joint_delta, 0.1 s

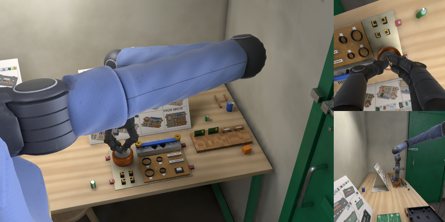R joints 71 74 -97 125 -73 -18 70, 498 -443 79, 0 0 -100, 37 93 0, 0, tips 0 -12 175, 15 6 176, -15 15 178. Torso joints 834. Base. Camera -591 -313 1180, 73 -21 -65, -27 -96 -1

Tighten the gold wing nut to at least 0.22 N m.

R498502502500502500526501t500511495i500496498m500485494 B500500500
